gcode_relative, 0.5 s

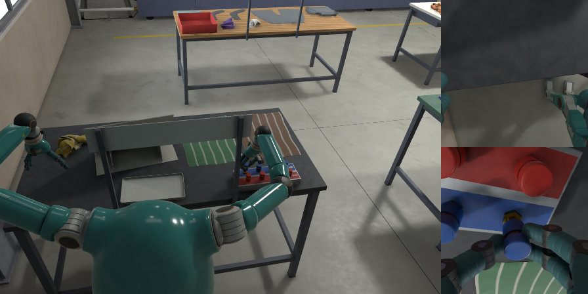R 595 -353 89, 17 23 -96, -47 87 13, 15, tips 0 -16 145, 12 16 146, -12 16 146. L 373 485 266, 13 0 -99, 0 -100 0, 126, tips 0 75 145, 12 -74 147, -12 -74 147. Base. Camera -686 -185 1214, 78 -2 -62, -1 -100 3

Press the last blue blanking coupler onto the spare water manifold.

T1 G91 G1 X0.3 Y0.2 Z-9.0 A0.0 B0.0 C0.0 S0.0
